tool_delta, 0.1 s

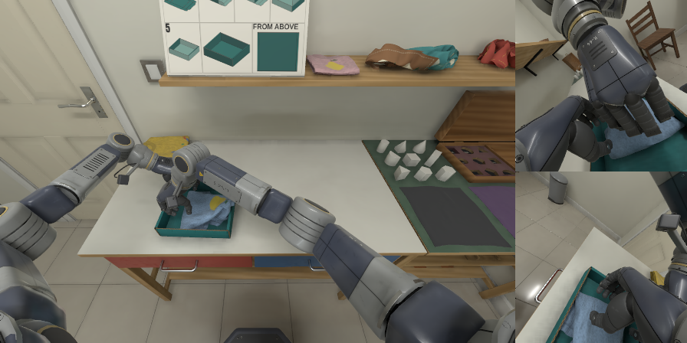R -241 548 353, 14 99 -1, -99 14 10, 33, tips 15 23 124, 21 71 125, 4 71 126, -13 72 122, -27 73 109. L -243 549 452, 22 97 1, -97 23 -7, 33, tips 15 -22 124, 21 -71 126, 4 -71 126, -13 -71 121, -27 -73 109. Base. Head 0 46. Camera 1445, 0 72 69, 100 0 0

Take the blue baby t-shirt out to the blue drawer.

R502505511499500500501t500500500i500500500m500500500r500500500l500499500 L501504511497500500499t501500501i500500500m500500500r500500500l500500500 B500500500 E500499
